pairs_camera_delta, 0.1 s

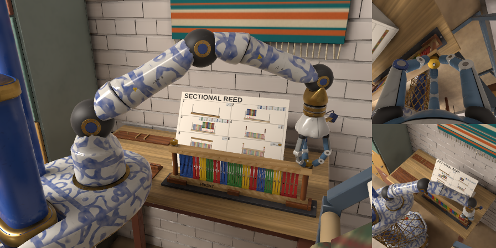R 364 107 964, 4 91 40, 2 40 -92, 24, tips 0 -19 146, 17 10 146, -17 10 146. Base. Camera 664, -3 -92 -39

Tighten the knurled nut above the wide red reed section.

position x=+0 y=+1 z=+1 rotation rx=+0.0 ry=+0.5 rz=+0.2 grip=-18 thumb thumb_x=+0 thumb_y=+15 thumb_z=-9 index index_x=-22 index_y=-13 index_z=-14 middle middle_x=+21 middle_y=-13 middle_z=-14 | base forward=+0 left=+0 turn_left=+0.0
